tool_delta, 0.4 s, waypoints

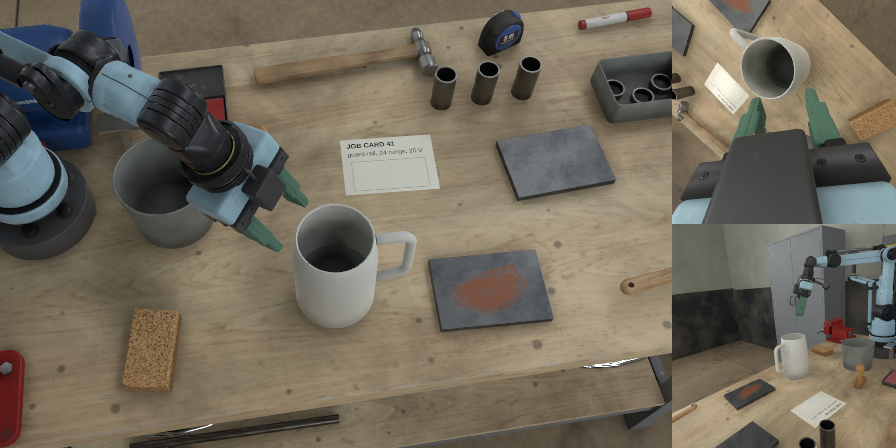R -60 708 408, 38 92 4, -49 24 -84, 48. Camera 967, 0 87 49, 100 0 0

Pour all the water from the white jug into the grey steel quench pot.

R515509526493510442500
